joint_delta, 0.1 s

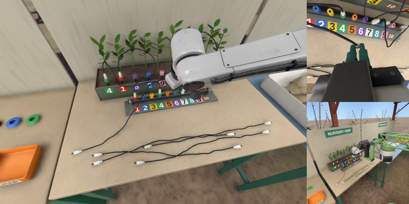R joints 46 99 -108 121 68 -73 60, 866 6 167, 32 -13 -94, 31 -92 24, 11. Torso joints 460. Base. Head -12 50. Camera 518 179 537, 63 -13 -77, -21 -98 0

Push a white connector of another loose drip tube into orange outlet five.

R513441481481396532575489 B500500500
